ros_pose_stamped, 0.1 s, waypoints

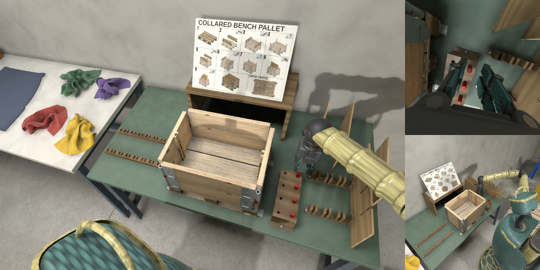R 721 -278 149, 0 1 -100, 9 -100 -1, 33. Base. Camera 136 -205 1062, 51 33 -79, 41 -90 -11
pose: {position: {x: 0.7207, y: -0.2777, z: 0.1495}, orientation: {x: -0.999, y: -0.043, z: 0.002, w: 0.003}}
gripper: {position: 0.0329}
base: {forward: 0.0000, left: 0.0000, turn_left: 0.000}

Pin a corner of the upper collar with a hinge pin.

pose: {position: {x: 0.7198, y: -0.2805, z: 0.1489}, orientation: {x: -0.999, y: -0.043, z: 0.002, w: 0.003}}
base: {forward: 0.0002, left: 0.0000, turn_left: -0.001}
